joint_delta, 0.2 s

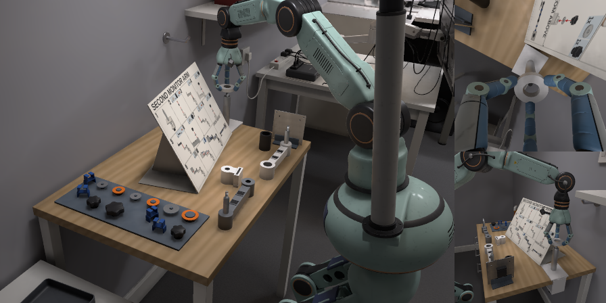R joints 30 43 56 5 72 -31, 543 -314 948, 0 0 -100, 100 0 0, 50, tips 0 -33 146, 29 16 146, -28 16 146. Torso joints 225. Base. Camera -131 1110 1529, 37 -80 -48, -90 -44 5

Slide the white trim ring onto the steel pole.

R500501503500496502485t500512496i484491494m516491494 B500500500
